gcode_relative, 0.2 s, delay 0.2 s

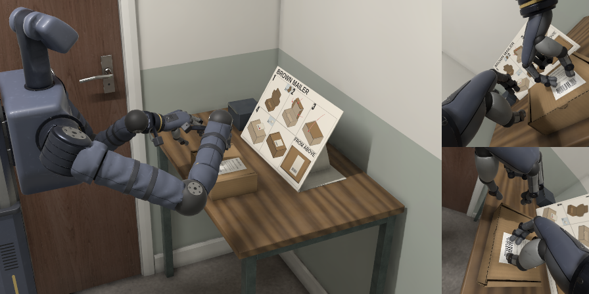R 555 5 107, 1 1 -100, 33 95 1, 24, tips 15 28 124, 24 67 125, 6 67 125, -10 40 66, -21 39 60. L 515 99 153, 52 22 -83, -85 2 -53, 40, tips 14 -19 124, 23 -74 125, 7 -74 125, -10 -40 66, -21 -39 60. Base. Camera -78 -1608 1140, 33 81 -49, 93 -38 0

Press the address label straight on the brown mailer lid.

T1 G91 G1 X-5.1 Y-26.4 Z11.3 A0.9 B-0.4 C-7.9 S44.8
